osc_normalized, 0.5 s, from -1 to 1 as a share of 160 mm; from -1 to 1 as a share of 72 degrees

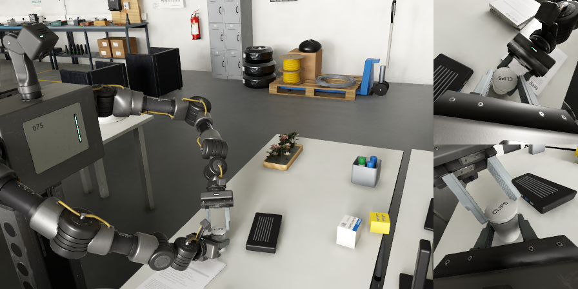R 587 181 33, 7 92 -38, 100 -8 0, 48. L 586 185 81, 37 -65 -66, -87 -50 0, 51. Camera 1142 -739 841, -46 79 -39, 87 48 -6

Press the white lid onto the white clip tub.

[0.000, 0.000, 0.000, 0.000, 0.000, 0.000, 0.23, -0.003, -0.002, -0.070, 0.000, 0.000, 0.000, 0.24]
